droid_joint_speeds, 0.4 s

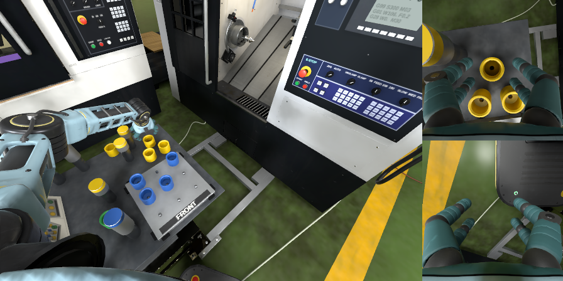R joints 9 16 -114 34 6 -16 17, 87 -234 509, 0 0 -100, 0 100 0, 63, tips 19 -40 131, 19 40 131, -19 40 131, -19 -40 131. L joints 74 54 -101 63 -114 54 -17, 583 497 909, 28 32 -91, 77 -64 1, 59, tips 19 38 131, 19 -38 131, -19 -39 131, -19 38 131. Torso joints 810. Base. Head 17 49. Camera 128 24 1507, 63 19 -75, 30 -96 0

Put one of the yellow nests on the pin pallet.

[0.00, 0.00, 0.00, 0.00, 0.00, 0.00, 0.00, 0.43, 0.000, 0.000, 0.000, 0.000, 0.000, 0.000, 0.000, 0.000, 0.000, 0.000, 0.000, 0.000, 0.00, 0.00, 0.00, 0.01, -0.02, 0.00, 0.02, 0.47, 0.000, 0.000, 0.000, 0.000, 0.000, 0.000, 0.000, 0.000, 0.000, 0.000, 0.000, 0.000, 0.000, 0.000, 0.000, 0.000, 0.00, 0.00]
